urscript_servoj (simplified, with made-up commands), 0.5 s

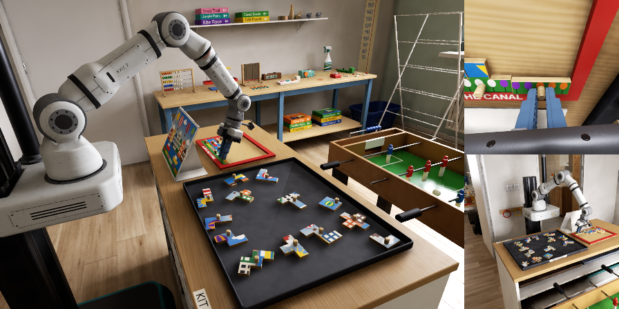R joints -16 56 87 2 61 3, 553 148 39, -40 -8 -91, 19 -98 0, 10. Torso joints 552. Base. Camera 235 -860 536, 30 85 -42, 93 -36 -5
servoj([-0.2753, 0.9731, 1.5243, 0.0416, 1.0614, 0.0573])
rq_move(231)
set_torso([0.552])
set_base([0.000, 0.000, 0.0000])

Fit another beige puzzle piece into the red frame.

servoj([-0.2763, 0.9791, 1.5231, 0.0426, 1.0572, 0.0573])
rq_move(195)
